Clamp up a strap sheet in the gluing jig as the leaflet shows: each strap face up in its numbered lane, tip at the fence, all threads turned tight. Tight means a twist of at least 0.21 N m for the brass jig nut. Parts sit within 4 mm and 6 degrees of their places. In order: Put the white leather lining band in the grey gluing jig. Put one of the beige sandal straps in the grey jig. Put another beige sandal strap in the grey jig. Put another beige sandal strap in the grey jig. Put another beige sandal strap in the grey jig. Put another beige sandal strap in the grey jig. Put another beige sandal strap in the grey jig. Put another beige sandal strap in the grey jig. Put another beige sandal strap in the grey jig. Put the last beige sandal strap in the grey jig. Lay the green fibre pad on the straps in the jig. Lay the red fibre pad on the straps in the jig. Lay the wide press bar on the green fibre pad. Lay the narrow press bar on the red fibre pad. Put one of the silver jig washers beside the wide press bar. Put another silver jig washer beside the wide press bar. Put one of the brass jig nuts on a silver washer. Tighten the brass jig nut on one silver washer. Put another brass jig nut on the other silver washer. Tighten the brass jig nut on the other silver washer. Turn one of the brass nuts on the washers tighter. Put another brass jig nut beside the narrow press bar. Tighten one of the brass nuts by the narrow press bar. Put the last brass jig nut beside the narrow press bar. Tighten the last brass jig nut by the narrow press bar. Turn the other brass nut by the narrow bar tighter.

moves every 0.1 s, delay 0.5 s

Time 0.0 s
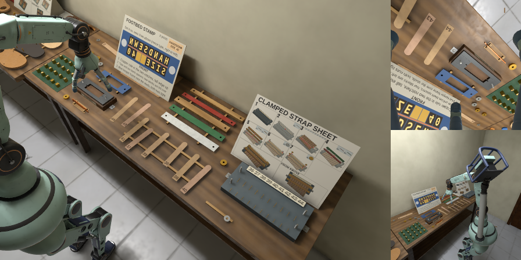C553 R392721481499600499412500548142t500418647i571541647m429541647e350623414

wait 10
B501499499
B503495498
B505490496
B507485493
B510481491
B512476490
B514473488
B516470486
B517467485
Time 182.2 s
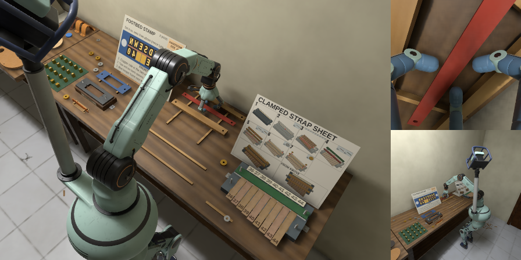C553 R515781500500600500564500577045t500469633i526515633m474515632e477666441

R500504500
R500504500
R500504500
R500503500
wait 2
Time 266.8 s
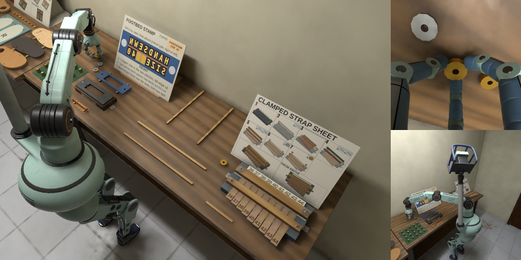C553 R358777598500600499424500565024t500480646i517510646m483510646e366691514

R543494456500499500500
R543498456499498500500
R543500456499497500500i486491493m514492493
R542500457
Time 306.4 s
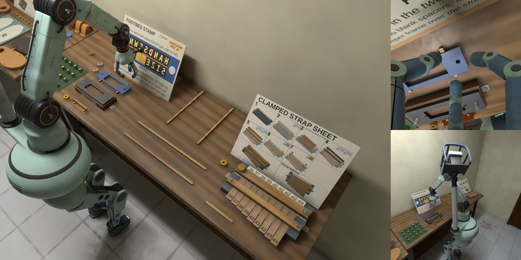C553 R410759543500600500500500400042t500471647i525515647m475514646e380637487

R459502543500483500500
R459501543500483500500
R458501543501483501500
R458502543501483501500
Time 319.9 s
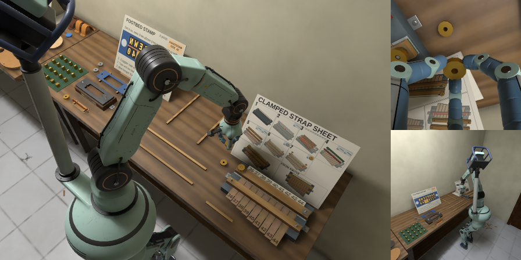C553 R537756422499600501496499600023t500479646i517508646m483509646e478635398

R544502459499471499500t499512495m516492492
R544502459499472499500
R544502459499474500500
R544502459499478500500
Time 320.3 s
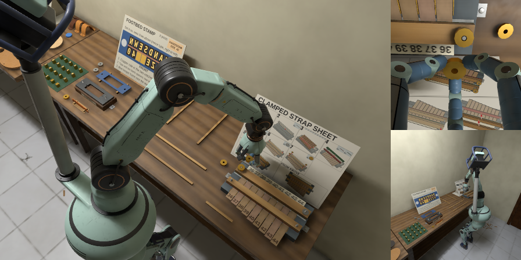C553 R556757404499600501452499588023t500479646i517508646m483509646e490642392

R543502460500483499500
R542502460500488499500
R538502463499493499500
R529502472499496499500
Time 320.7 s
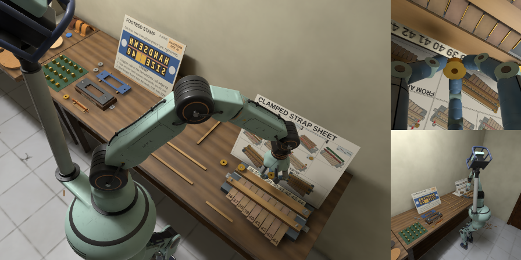C553 R576757386499600500420499560023t500479646i517508646m483509646e502653383

R519501483500499499500
R509500492
hold
hold
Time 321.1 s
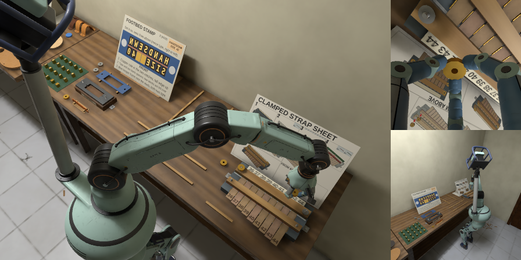C553 R594758368499600500408499540023t500479646i517508646m483509646e514669373

hold
hold
hold
hold
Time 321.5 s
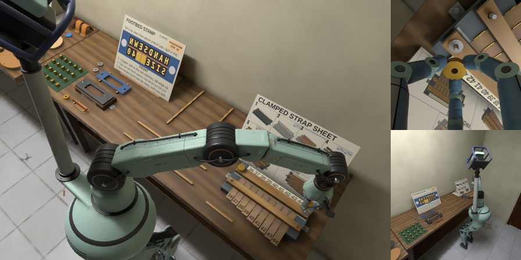C553 R601759362499600500408499538023t500479646i517508646m483509646e517677370

R500505496
R500510493
R500510493
R499508496
R499508499
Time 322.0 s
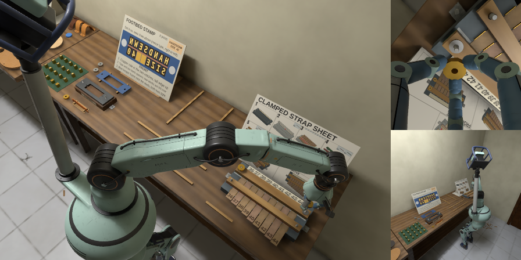C553 R601759362500600500408500538023t500479646i517508646m483509646e517676370

R500508500
R501508500
R500506500
R500503500
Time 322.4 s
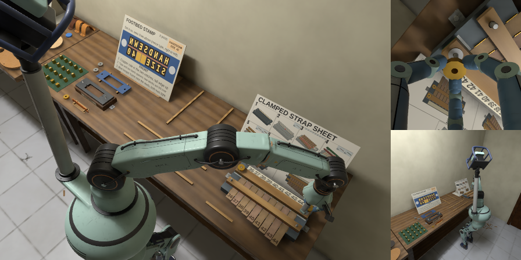C553 R601763359500600500408500538023t500479646i517508646m483509646e517678369

R500501500
hold
hold
R500503500
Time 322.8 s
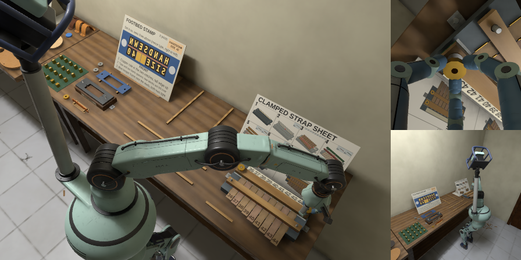C553 R601766359500600500408500538023t500479646i517508646m483509646e518679369

R500506500
hold
hold
R501501500500524500500
R501501500500549500500
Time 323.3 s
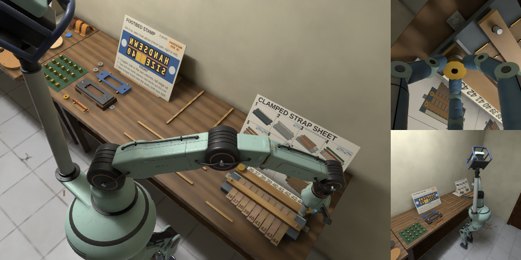C553 R601767359500600500408500538023t500479646i517508646m483509646e518680369

R500501500501557500500
R500501500501558500500
R500501499500558500500
R500501499500558500500
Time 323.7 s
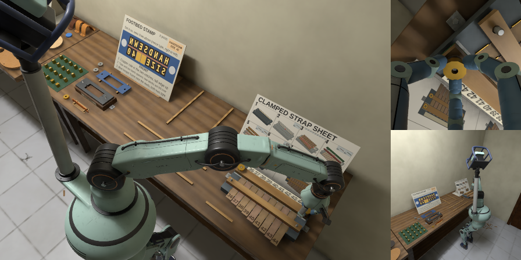C553 R601768359500600500410500543023t500479646i517508646m483509646e518680369

R500501499501559500500
R499501499501559500500t499511495m516491491
R499501499500558500500
R499501500500558500500
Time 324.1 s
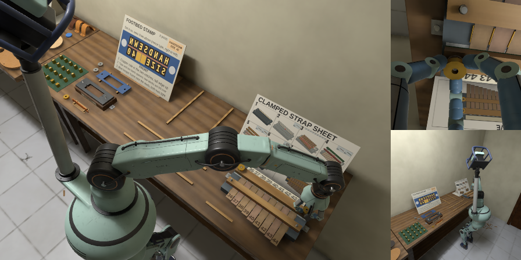C553 R601768359500600500474500596023t500479646i517508646m483510646e518680369

R499501500501558500500
R499501500501559500500
R499501500501559500500
R499500500501558500500
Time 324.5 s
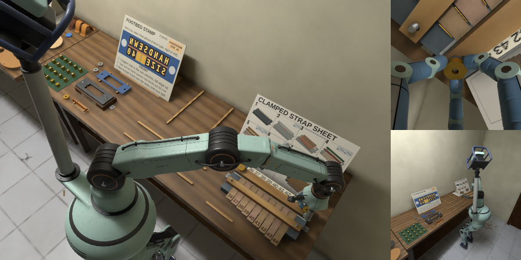C553 R601768359500600500558500581023t500480646i517509646m483510646e518680369

R499500500501558500500
R499501500500558500500t499510496m516489491
R499500501500558500500
R499500501501558500500
